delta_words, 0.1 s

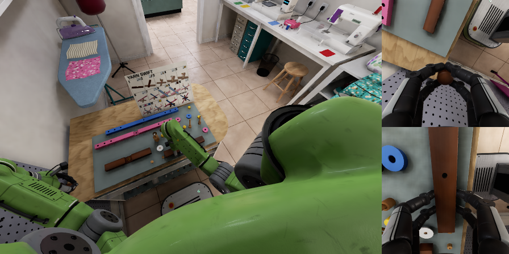R -88 759 290, 0 100 -1, 41 -1 -91, 33, tips 18 -24 146, 18 25 146, -18 25 146, -18 -24 146. L -511 592 57, 0 100 0, 74 0 -67, 0, tips 19 5 146, 18 -8 145, -18 -13 147, -18 12 146. Base. Camera 785, 0 86 51, 100 0 0

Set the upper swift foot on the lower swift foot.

R up 7 away 1 cw 1 close 14t500526489i500463482m500463482r500537482 L right 0t499496498i500505498m500509497r500491497 B500500500
